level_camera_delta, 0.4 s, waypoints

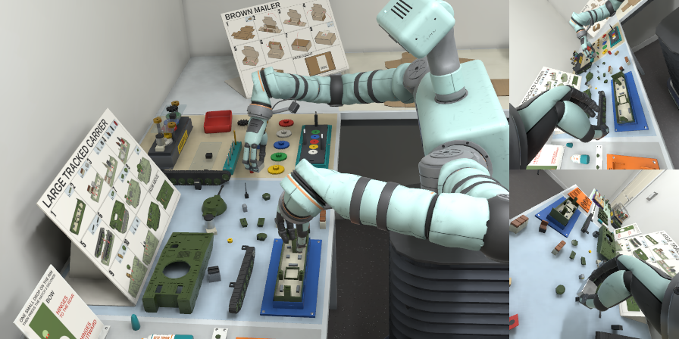R -63 818 1382, -1 100 0, -48 0 -88, 25, tips 13 20 104, 18 57 106, 3 58 105. L 11 715 919, 0 100 0, 40 0 -92, 26, tips 13 -20 104, 18 -59 105, 4 -58 105. Base. Camera 919, -4 52 85, 100 9 0

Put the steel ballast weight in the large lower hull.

R518500402500488500486t502520494i500487496m500492498 L500500500500500500501t500500500i500500500m500500500 B500500501
